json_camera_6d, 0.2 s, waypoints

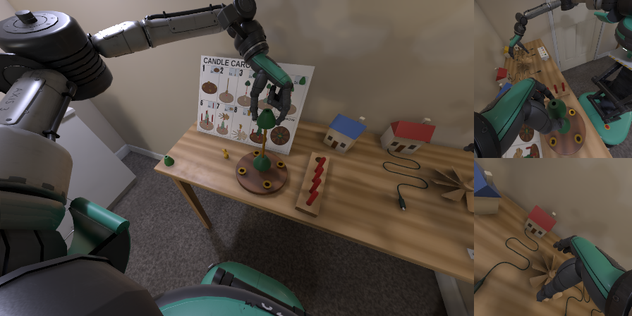R 606 16 387, 6 64 76, 38 -72 58, 96, tips 15 -12 123, 21 106 124, 4 107 125, -13 107 122, -28 104 102. L 76 -99 391, -11 88 46, -92 -27 28, 27, tips 15 -17 124, 15 -74 125, 6 -45 63, -10 -42 56, -22 -42 51. Base. Head 23 42. Camera 472, -6 -64 -76
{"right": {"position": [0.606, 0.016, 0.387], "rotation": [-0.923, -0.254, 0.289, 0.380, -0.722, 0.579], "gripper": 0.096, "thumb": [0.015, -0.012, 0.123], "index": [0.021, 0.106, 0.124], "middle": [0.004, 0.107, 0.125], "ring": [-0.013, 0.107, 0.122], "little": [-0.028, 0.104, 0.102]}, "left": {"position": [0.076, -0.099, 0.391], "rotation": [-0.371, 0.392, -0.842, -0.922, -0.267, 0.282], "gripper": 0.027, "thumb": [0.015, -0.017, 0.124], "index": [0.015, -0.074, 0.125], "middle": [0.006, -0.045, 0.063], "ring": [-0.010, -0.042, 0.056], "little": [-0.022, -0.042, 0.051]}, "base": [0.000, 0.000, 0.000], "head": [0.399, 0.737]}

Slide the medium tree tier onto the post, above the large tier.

{"right": {"position": [0.606, 0.016, 0.387], "rotation": [-0.923, -0.254, 0.289, 0.380, -0.722, 0.579], "gripper": 0.096, "thumb": [0.015, -0.012, 0.123], "index": [0.021, 0.106, 0.124], "middle": [0.004, 0.106, 0.125], "ring": [-0.013, 0.107, 0.122], "little": [-0.028, 0.104, 0.102]}, "left": {"position": [0.075, -0.098, 0.392], "rotation": [-0.373, 0.395, -0.840, -0.921, -0.265, 0.284], "gripper": 0.012, "thumb": [0.016, -0.030, 0.122], "index": [0.016, -0.060, 0.122], "middle": [0.006, -0.045, 0.063], "ring": [-0.011, -0.042, 0.056], "little": [-0.021, -0.042, 0.052]}, "base": [0.000, 0.000, 0.000], "head": [0.398, 0.737]}
